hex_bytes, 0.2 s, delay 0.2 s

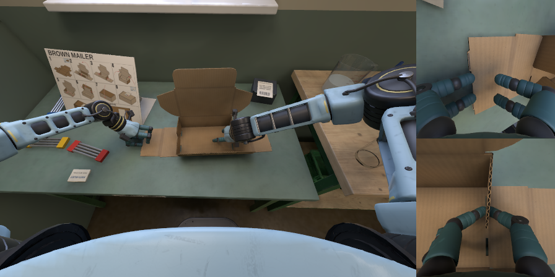R 105 559 375, -1 87 49, 100 -2 5, 0, tips 19 -4 130, 19 8 130, -19 71 129, -19 -76 124. L -268 569 350, 45 89 2, 89 -45 4, 27, tips 19 20 109, 19 -23 111, -19 -23 111, -19 20 109. Base. Head 0 57. Camera 579, 0 84 54, 100 0 0

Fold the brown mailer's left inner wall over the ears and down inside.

800800800800800800FFF8008008008008008008008008008008008007FF8127EA800800800E8180080080080080080080080D7F2800800800800800800800800
